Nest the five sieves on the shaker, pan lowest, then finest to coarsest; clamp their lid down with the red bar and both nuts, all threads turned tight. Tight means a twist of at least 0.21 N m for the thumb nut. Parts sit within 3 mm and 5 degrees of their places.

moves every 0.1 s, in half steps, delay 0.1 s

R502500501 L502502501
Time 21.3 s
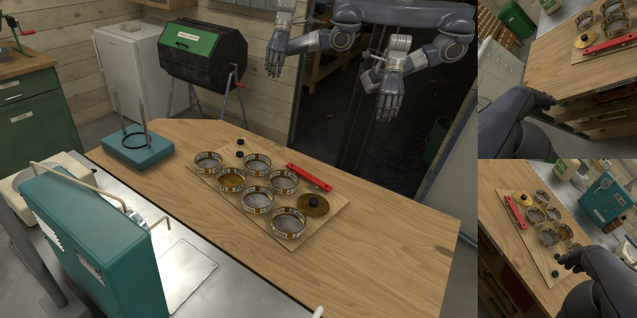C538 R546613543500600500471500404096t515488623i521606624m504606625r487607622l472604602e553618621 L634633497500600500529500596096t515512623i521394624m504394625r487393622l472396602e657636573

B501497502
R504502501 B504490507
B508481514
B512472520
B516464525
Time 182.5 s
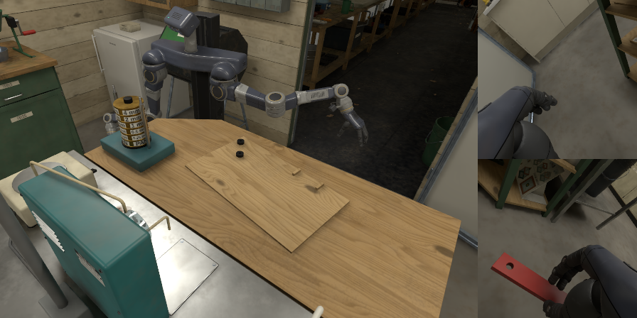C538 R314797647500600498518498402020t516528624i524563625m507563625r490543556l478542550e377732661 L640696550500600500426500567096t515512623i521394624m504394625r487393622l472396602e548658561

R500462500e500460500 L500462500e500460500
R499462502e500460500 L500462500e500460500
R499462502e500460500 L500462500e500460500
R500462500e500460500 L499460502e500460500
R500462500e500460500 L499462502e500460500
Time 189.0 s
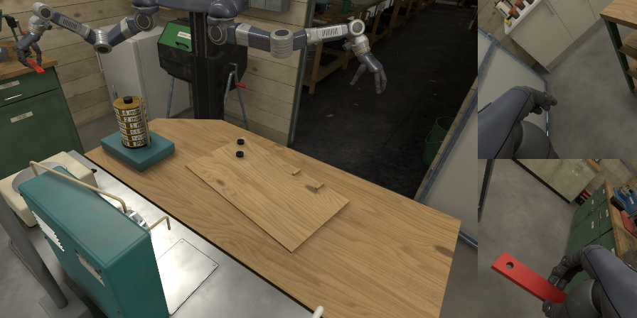C538 R273625589499600500425500434020t517528624i524563625m507563625r490543556l478542550e324622662 L640633550500600500426500567096t515512623i521394624m504394625r487393622l472396602e548594560

R524426445498524499500e471424468
R524436451498522499500e477428468
R523444459500520500500e484436469
R521450465500516500500e489444471
R519458471500514500500t501528490i497485494m499487495e493452472
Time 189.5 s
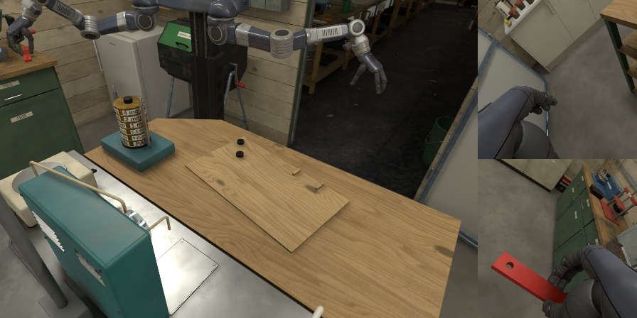C538 R279610578500600500415500448020t517528624i524563625m507563625r490543556l478542550e319604653 L640633550500600500426500567096t515512623i521394624m504394625r487393622l472396602e548593560

R517468476498512499500e496460482
R514476484498508499500e497466484
R510482491500506500500
R506490496
L499502502
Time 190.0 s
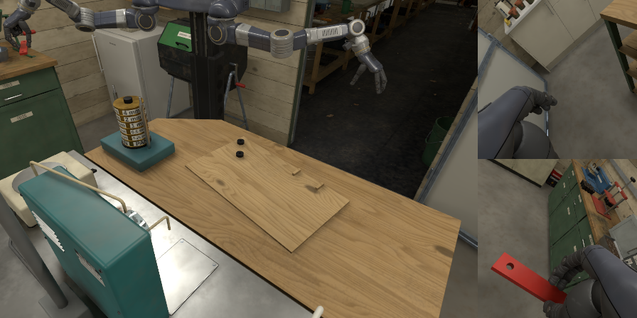C538 R282603573500600500411500455020t515528624i523563625m506563626r490543556l478542550e318596649 L640633550500600500426500567096t515512623i521394624m504394625r487393622l472396602e548594560

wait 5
R501500503
hold
hold
B500501501
B497508506
B493521515
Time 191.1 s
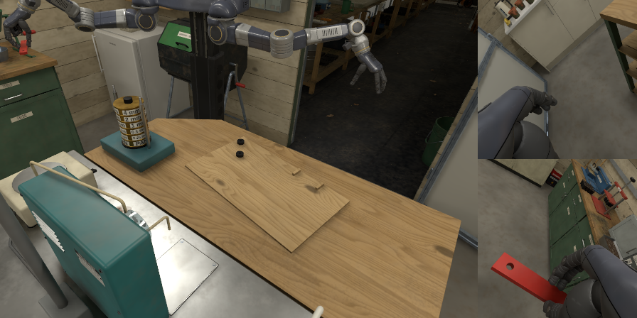C538 R282603572500600500411500454020t515528624i523563625m506563626r490543556l478542550e319596648 L640633550501600500426500567096t515512623i521394624m504394625r487393622l472396602e550594561

B489534526
B485544534
B483550538
L503504503499500502500 B482552539
B483548537
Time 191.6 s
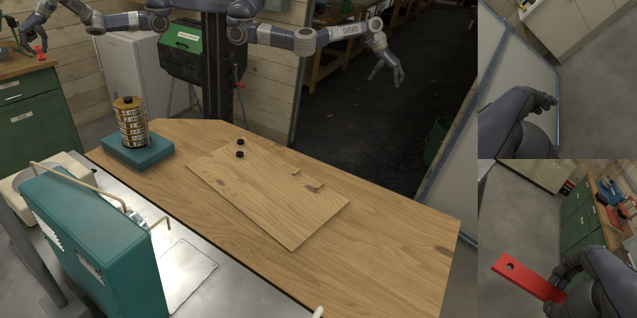C538 R320603548500600500418500443020t515528624i523563625m506563626r490543556l478542550e346596629 L678633573500600500417500556096t515512623i521394624m504394625r487393622l472396602e585594572

B486540531
L497498503 B491529523
B495515513
Rt504528491m499486494 B499507506
B503512510
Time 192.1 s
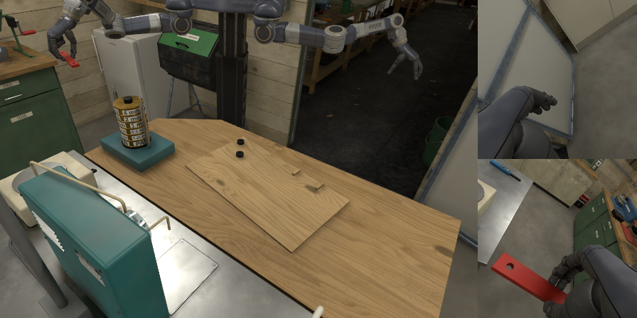C538 R343603537499600500422499437020t515528624i523563625m506563626r490543556l478542550e362596619 L698633589500600500413500550096t515512623i521394624m504394625r487393622l472396602e605593581

B506526521
B507540532
B508550539
B509554542
Rt502529489m500488494 B509552541
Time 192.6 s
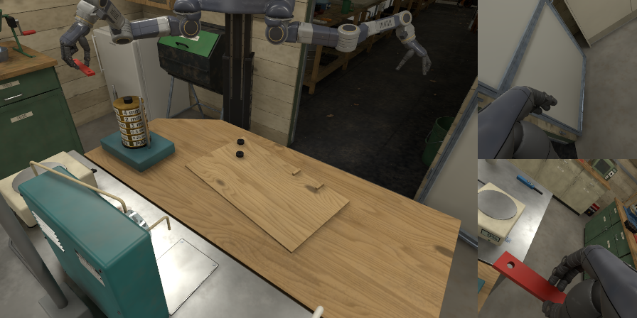C538 R378603510500600500431500428020t516527625i523563625m506562626r490543556l478542550e386596594 L723634606500600500408500539096t515512623i521394624m504394625r487393622l472396602e632594586

B508546537
B506537530
B504525521
B502511510
hold
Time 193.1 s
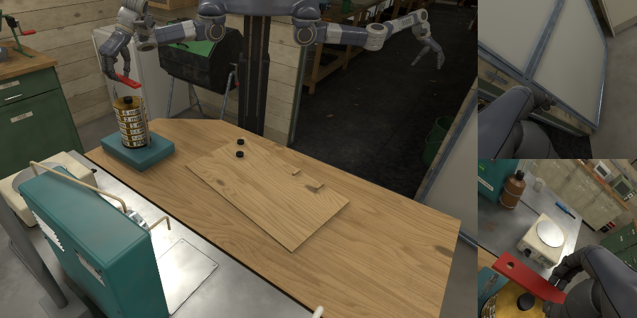C538 R409603493499600500438499421020t516528625i523563625m506562625r490543556l478542550e408596577 L743634622499600500405499530096t515512623i521394624m504394625r487393622l472396602e654593594

hold
hold
hold
R508498501500500500500
hold
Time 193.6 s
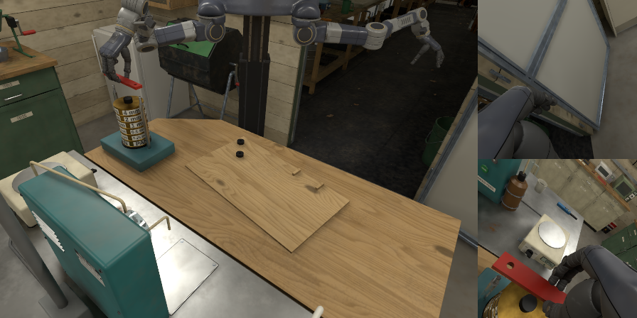C538 R407603493500600500438500422020t516528625i523563625m506562625r490543556l478542550e408596577 L742633622500600500405500530096t515512623i521394624m504394625r487393622l472396602e653593594

hold
hold
hold
R501510504499498502500
R500520506499494502500
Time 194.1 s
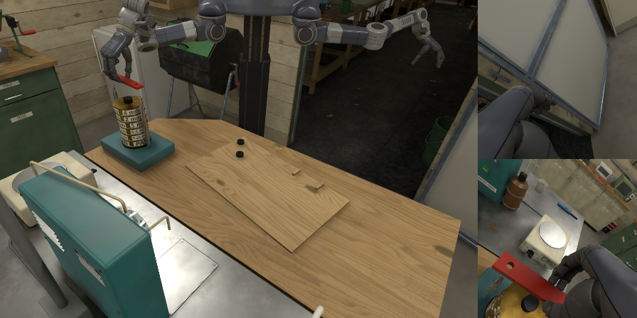C538 R407603493500600500438500422020t516528625i523563625m506562625r490543556l478542550e408597578 L742633622500600500405500530096t515512623i521394624m504394625r487393622l472396602e654593594

R498526506
R499528504498498499500
R500526500
R500522500
R499514502
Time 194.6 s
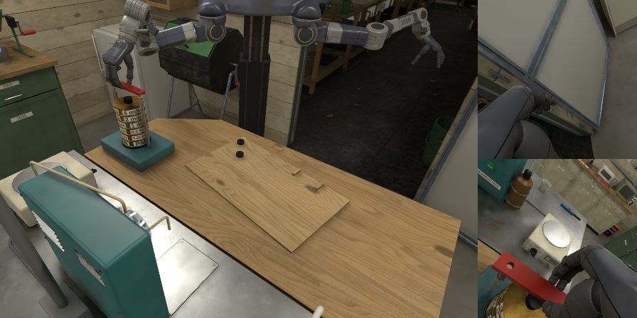C538 R407610494499600499440499420020t516528625i523563625m506562625r490543556l478542550e407602580 L741633622500600500405500530096t515512623i521394624m504394625r487393622l472396602e654593594

hold
hold
Rt501528490m499488495
hold
hold
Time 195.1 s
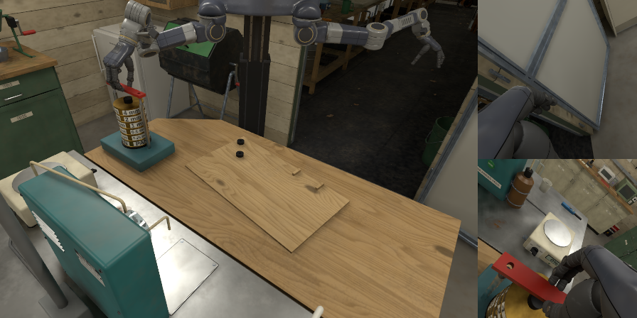C538 R407611494499600499440499420020t515528625i523563625m506563625r490543556l478542550e407603580 L742633622500600500405500530096t515512623i521394624m504394625r487393622l472396602e654593594

hold
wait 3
R499502502502502501500
R499504502
R499504502499502502500
hold
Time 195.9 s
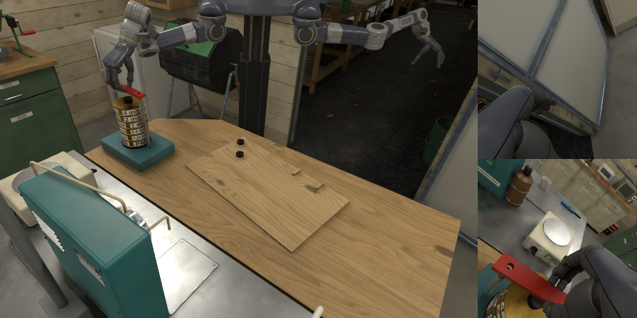C538 R407612494498600500439499421020t515528625i523563625m506563626r490543556l478542550e407603580 L742633622500600500405500530096t515512623i521394624m504394625r487393622l472396602e654593594

hold
R499502502501502498500
R502502501
R502504501
hold
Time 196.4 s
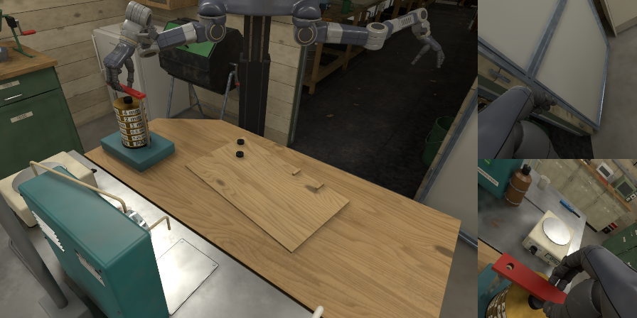C538 R407612494499600500438499421020t515528625i523563625m506563626r490543556l478542550e407603579 L742633622500600500405500530096t515512623i521394624m504394625r487393622l472396602e654593594

R499506502
R499508502
hold
hold
hold
R499506502
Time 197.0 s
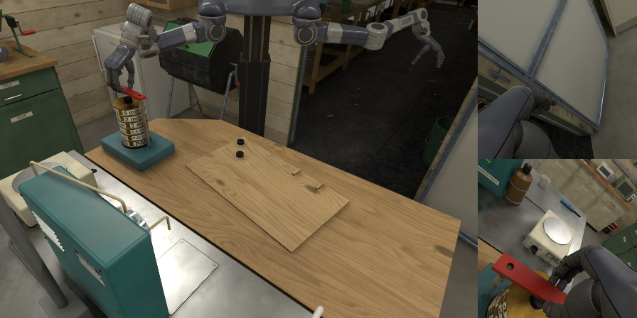C538 R407614494499600500438499421020t515528625i523563625m506563626r490543556l478542550e408604580 L742633622500600500405500530096t515512623i521394624m504394625r487393622l472396602e654593594

R499512502
R499516502
R499516502
R499516504
R499516504
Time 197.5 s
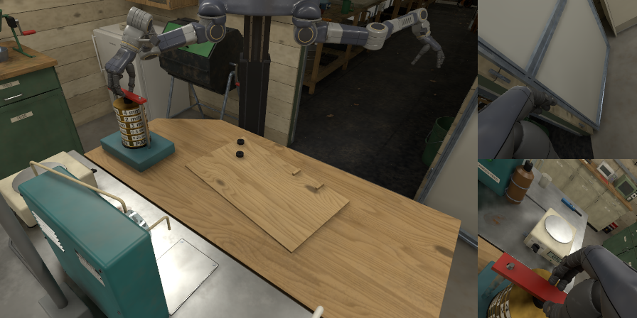C538 R407617494499600500438499421020t515528625i523563625m506563626r490543556l478542550e408606581 L742633622500600500405500530096t515512623i521394624m504394625r487393622l472396602e654593594

R499514502e497502508
R499510502
hold
R499504502
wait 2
Rt501515496i499493498m500493498
Rt501500500i500499500m500499500
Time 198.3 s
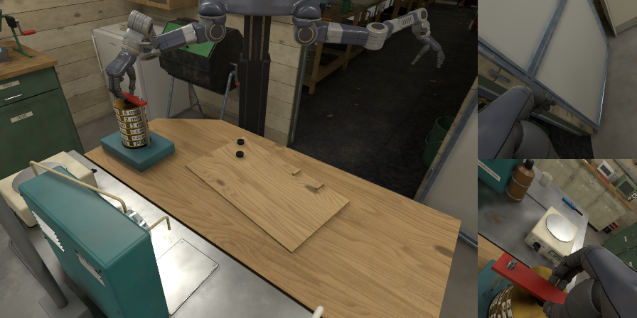C538 R407619494499600500438499421022t515527625i523563625m506563626r490543556l478542550e407607581 L742633622500600500405500530096t515512623i521394624m504394625r487393622l472396602e654593594

Rt500498500i500501500m500501500
Rt500498500i500503500m500503500
Rt500497500i500504500m500504500
R499504502t500493499i500509500m500509499r500499502l500499501
Rt500491499i500511500m500511499r500498506l501498505
Rt500494499i500508500r500499505l500498504
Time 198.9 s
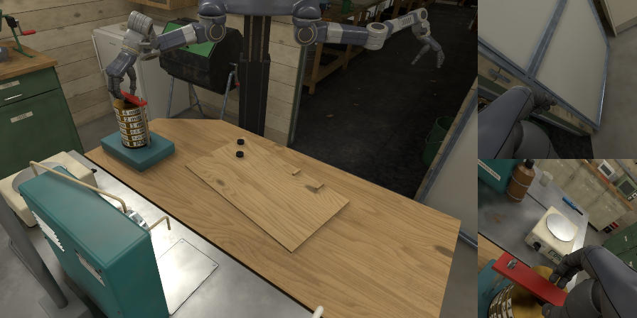C538 R407620494499600500438499421038t515520624i523572625m506572625r490541558l478541552e407607582 L742633622500600500405500530096t515512623i521394624m504394625r487393622l472396602e654593594

Rt500497500r500499503l501498506
Rr500500502
R502490501r500500502l501500504
R502472501t500501500r500500502l500500502
R513460507500498500500r500500502l500500502
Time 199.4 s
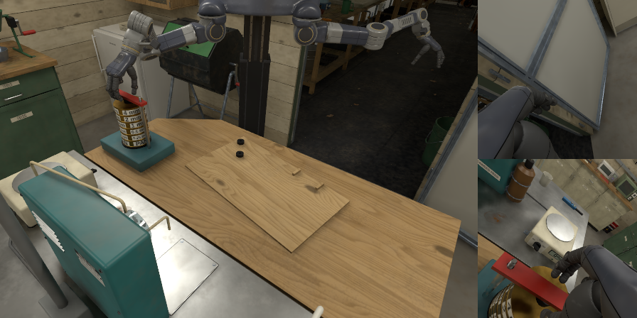C538 R407616494499600500438499421045t515517624i523576625m506577625r490541563l479539558e407605581 L741633622500600500405500530096t515512623i521394624m504394625r487393622l472396602e654593594

R533458514500494500500r500500502
R558470523500490500500r500500502
R581492529500486500500r500500502e500502500
R595516530500482500500e503514499
R598534522501480498500e506524494
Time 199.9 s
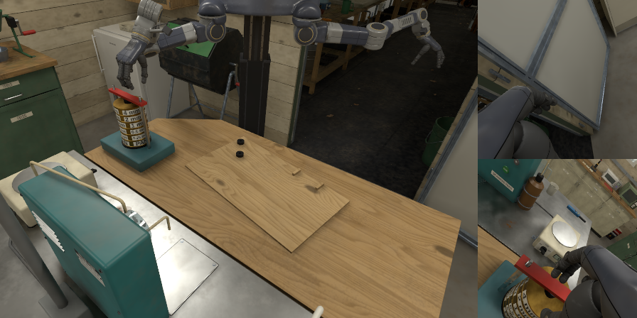C538 R425611499499600499447498415044t515517624i523576625m506577625r490541566l478539559e408604580 L742633622500600500405500530096t515512623i521394624m504394625r487393622l472396602e654594594

R598546516501480498500
R598552512501480498500
R595554508501480498500
R595554507501480498500e521528478
R595554507503480499500e521524476
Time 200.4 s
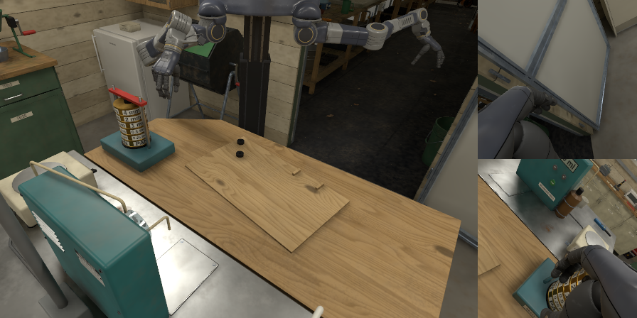C538 R450623502500600499463499407044t515517624i523576625m506577625r490541566l478539559e412613575 L742633622500600500405500530096t515512623i521394624m504394625r487393622l472396602e654594594

R593554508502480501500e527526472
R593556508500480500500e529528472
R595556507498480499500e531526473
R595556507501480498500e534524470
R593554508501480498500e536524470
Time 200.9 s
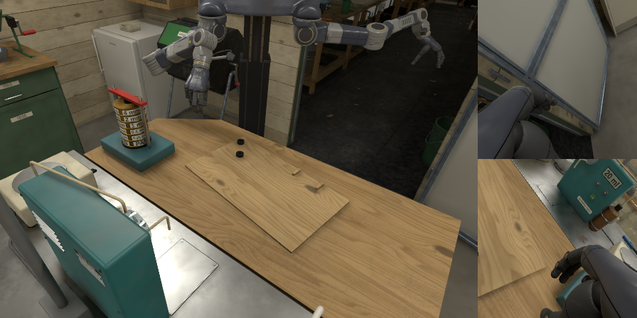C538 R477638504499600500481500402044t515517624i523576625m506577625r490541566l478539559e421620566 L742633622500600500405500530096t515512623i521394624m504394625r487393622l472396602e654593594

R591556507500482500500e541522468
R591558507500482500500e542524471
R586562508498482499500e542526477
R576568506498482499500e538528484
R556566505501488498500e528528493
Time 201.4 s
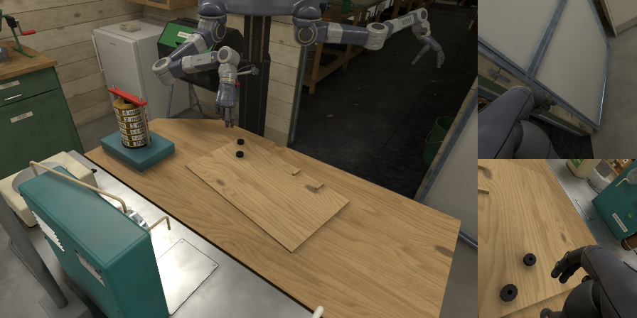C538 R504657506499600500501500400044t515517624i523576625m506577625r490541566l478539559e432627559 L742633622500600500405500530096t515512623i521394624m504394625r487393622l472396602e654594594

R528556504501494498500
R509538503
R501516503
hold
hold
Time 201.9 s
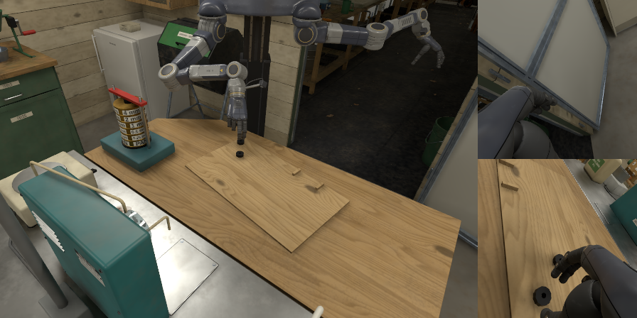C538 R508665506500600500504500400044t515517624i523576625m506577625r490541566l478539559e435631560 L742633622500600500405500530096t515512623i521394624m504394625r487393622l472396602e654594594

R497502501
R497512501
R496528501
R496540499
R498542499
R499532502e499508508
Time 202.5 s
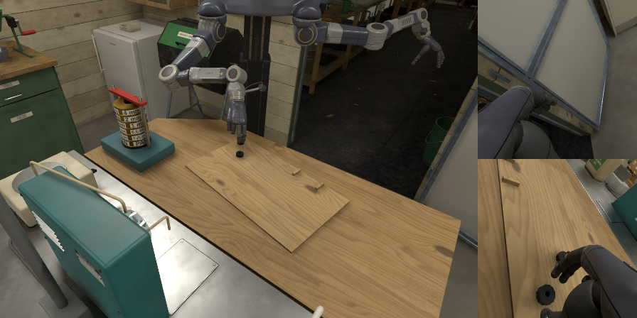C538 R508672506500600500504500400044t515517624i523576625m506577625r490541566l478539559e435635563 L742633622500600500405500530096t515512623i521394624m504394625r487393622l472396602e654594594

hold
R497504501
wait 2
Rt500505500i500496500m500496500
hold
Rm500496500
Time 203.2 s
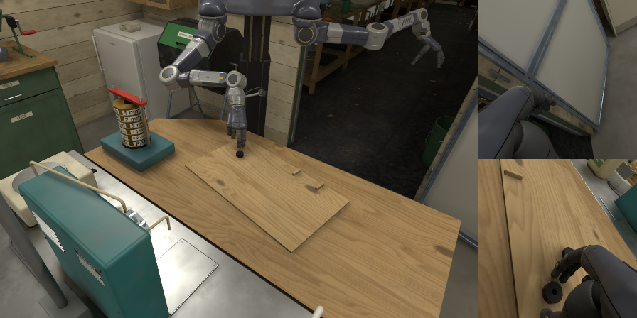C538 R508674506500600500504500400040t515519624i523574625m506575625r490541566l478539559e434635563 L742633622500600500405500530096t515512623i521394624m504394625r487393622l472396602e654594594

Rt500504500i500496500m500496500
Rm500496500
Rt500503500i500497500m500496500
Rt500504500i500497500m500496500
Ri500497500m500496500
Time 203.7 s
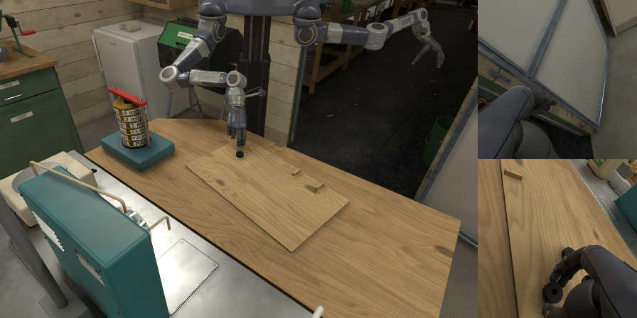C538 R508674506500600500504500400027t515526624i523568625m506568625r490541566l478539559e434635563 L742633622500600500405500530096t515512623i521394624m504394625r487393622l472396602e654594594

Rt500504500i500497500m500496500
Rt500499500i500497500m500496500
Rt499500500i500501500m501500500
Rt501513497i499496499m500495498r500500499l501500499
Rt502528491i499490497m500490496r500500497l501500497
Rt504535486i498484495m499484493
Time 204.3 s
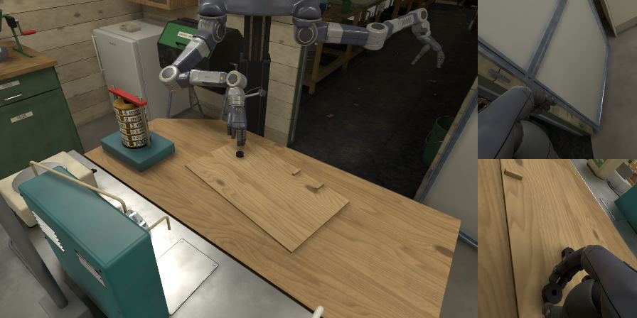C538 R508674506500600500504500400023t516528624i523566625m506566625r490541565l479539559e434635563 L742633622500600500405500530096t515512623i521394624m504394625r487393622l472396602e654594594

Rr500500497
Ri498483494m499482492r500500497l501500497
R499498502
R499492502r500500497
R497480501r500500497l500500498
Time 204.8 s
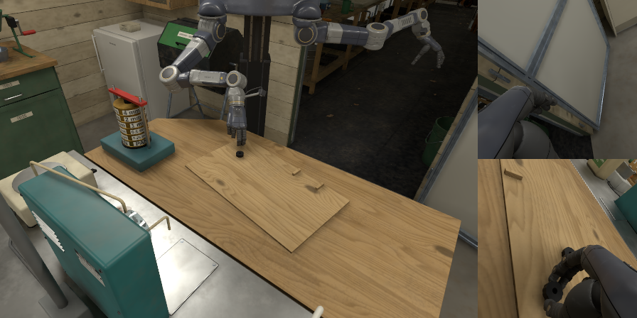C538 R508673506500600500504500400021t516530624i525566625m506565625r490540560l479539555e434634563 L742633622500600500405500530096t515512623i521394624m504394625r487393622l472396602e654594594

R493464502
R474448501500498500500
R449436501500494500500r500501498l500501499e460468511
R427434502500492500500e444464527
R412438502500492500500e440468542
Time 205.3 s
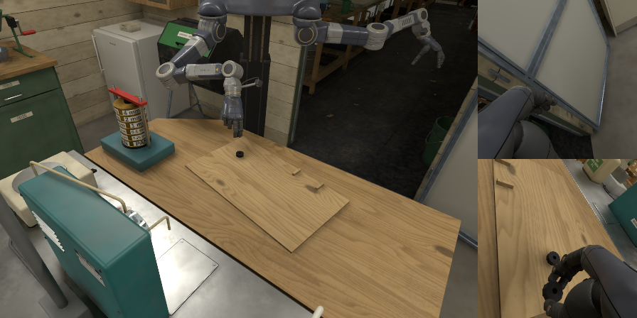C538 R498658506500600500507500400021t516530624i525566625m506565625r490541557l479540552e426628565 L742633622500600500405500530096t515512623i521394624m504394625r487393622l472396602e654594594

R406444502500492500500r499501499l500501499e443474552
R404446502500492500500e446476555
R404448500500492500500e453476555
R404448500500492500500r500501499l500501499e460476553
R404448502500492500500e465476549
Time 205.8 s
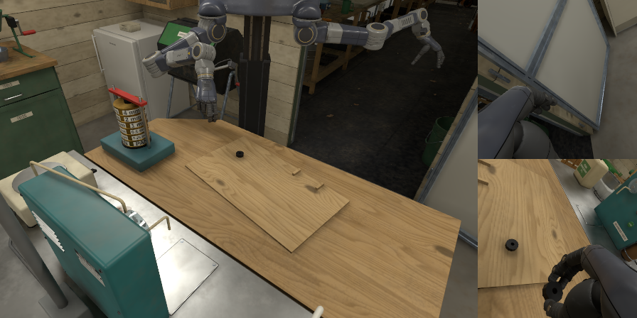C538 R474644506500600500514500401021t516530624i525566625m506565625r490542556l478541551e412621580 L742633622500600500405500530096t515512623i521394624m504394625r487393622l472396602e654593594

R404448502500492500500e471478545
R404450502500492500500e478476539
R404450502500492500500e478472537
R404448502500492500500
R404448500499492502500
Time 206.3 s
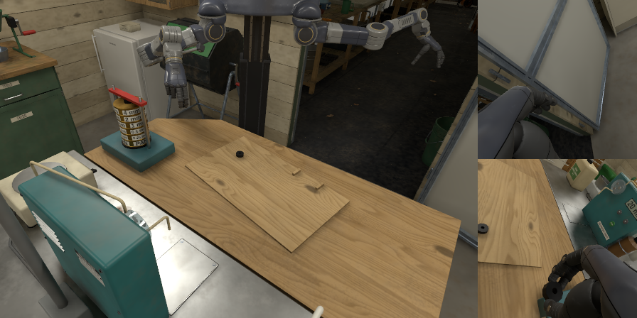C538 R445627506500600500523499403021t516530624i525565625m506565625r490542556l478542551e405614591 L742633622500600500405500530096t515512623i521394624m504394625r487393622l472396602e654594594

R404450500501492503500
R404450502502492501500
R402448501500492500500e490464509
R404448502500492500500e492454499
R404450502500492500500e495458496
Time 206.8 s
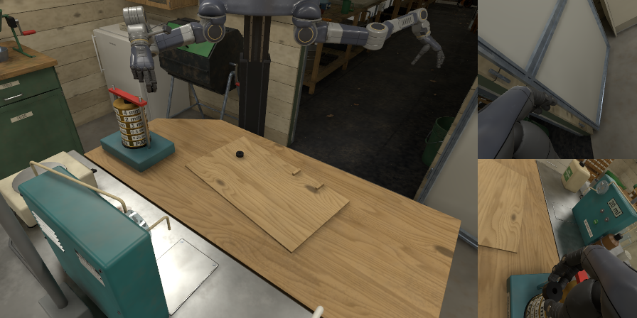C538 R421614505500600500530500404021t516530624i525565625m506565625r490542556l478542551e403605593 L742633622500600500405500530096t515512623i521394624m504394625r487393622l472396602e654593594

R404452500499490502500e498454487
R411460500499492502500e501456485
R421476501500494500500e502462482
R438496501500496500500e503480491
R463518502499496502500
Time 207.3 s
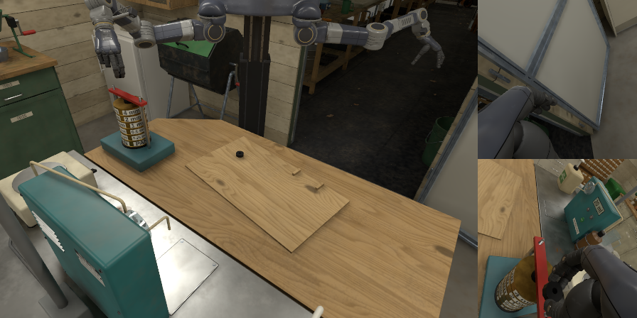C538 R396604505501600500537500407021t516530624i525565625m506565625r490542556l478542551e403594589 L742633622500600500405500530096t515512623i521394624m504394625r487393622l472396602e654593594

R482524502t505531487i496483494r500501500
R493514502
hold
hold
R499504502
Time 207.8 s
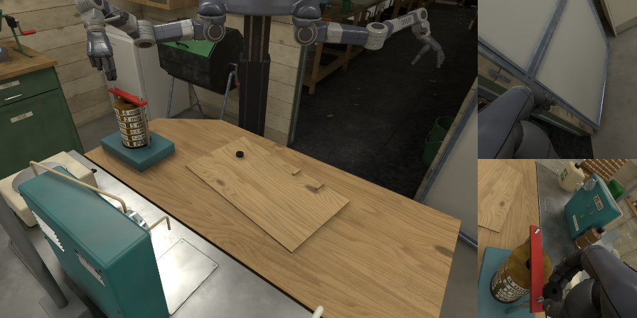C538 R393607505500600500538500407021t518529624i523566625m506565625r490543556l478542551e403596589 L742633622500600500405500530096t515512623i521394624m504394625r487393622l472396602e654593594

R497504503t501532486
R494504504
R496506505
R499514504
R499520502
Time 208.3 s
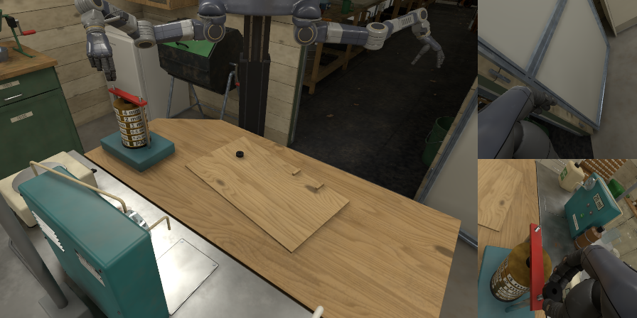C538 R393608506500600500538500407021t517529624i523566625m506565625r490543556l478542551e403597590 L741633622500600500405500530096t515512623i521394624m504394625r487393622l472396602e654593594

R499522502
R499522502
R499522502
R499522502t500532487
R499514502
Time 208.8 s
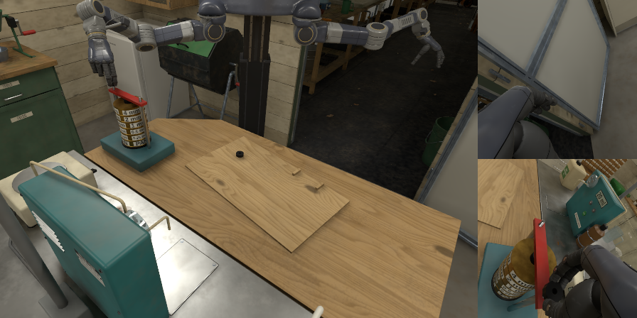C538 R393613506500600500538500407021t517529624i523566625m506565625r490543556l478542551e403601591 L742633622500600500405500530096t515512623i521394624m504394625r487393622l472396602e654593594

hold
hold
R499502502t501517495i499491498m500491497
Rt501500500i500501500m500499500
Rt501499500i500502500m500501500
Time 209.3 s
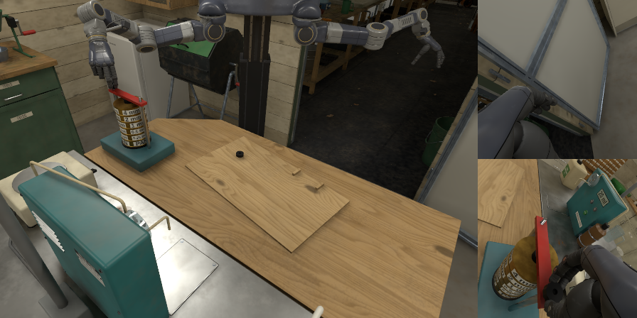C538 R393615506500600500538500407023t514528624i523566625m506566626r490543556l478542551e403601591 L742633622500600500405500530096t515512623i521394624m504394625r487393622l472396602e654593594

Rt501498500i500503500m500502500
Rt501497500i500504500m500503500
Rt501491499i500508500m500507499r500499502l500499501
Rt500490500i500510500m500510499r500496504l501497503
Rt500493500i500506500m500507500r500499505l501498505
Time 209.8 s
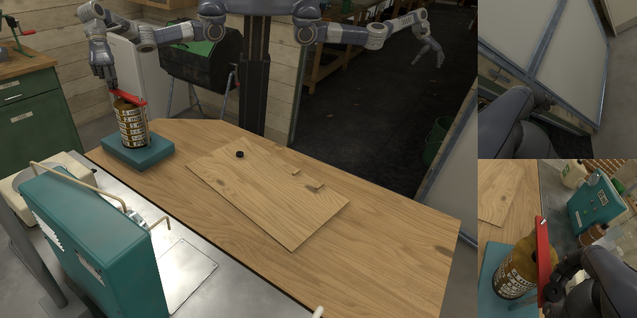C538 R393615506500600500538500407035t516522624i523573625m506571625r490543557l478541551e403601591 L741633622500600500405500530096t515512623i521394624m504394625r487393622l472396602e654593594

Ri500501500r500499503
Rr500501505l500500503
R511502493l500501503
R533500480
R540500472r500500502l500500502
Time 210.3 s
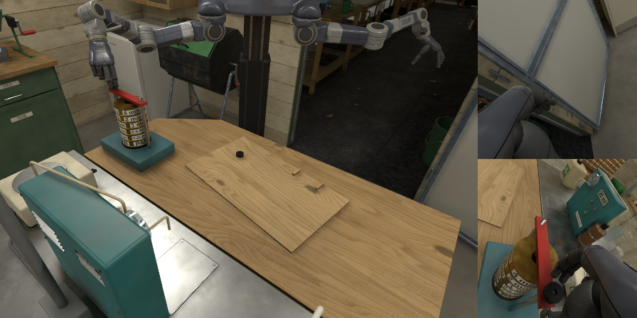C538 R394614504500600500538500407044t515517624i523576625m506577625r490541564l478540557e403602590 L741633622500600500405500530096t515512623i521394624m504394625r487393622l472396602e654593594

R530502468
R514502467t499504500r500499501e506486479
R500502466t498507500r500499501l501500501
R485502471500500500500t496508500
R472502477t493508499
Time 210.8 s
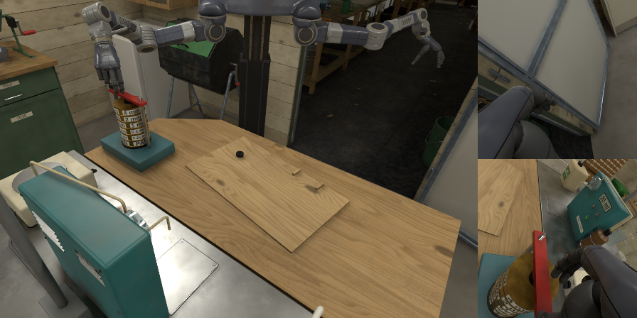C538 R400614496500600500538500407047t521515625i523576625m506577625r490540566l479539559e405599583 L742633622500600500405500530096t515512623i521394624m504394625r487393622l472396602e654594594

R463504491t491505499
R462504510t492501499
R472502524t495497500
R485500531t498495500
R499502533t501494501
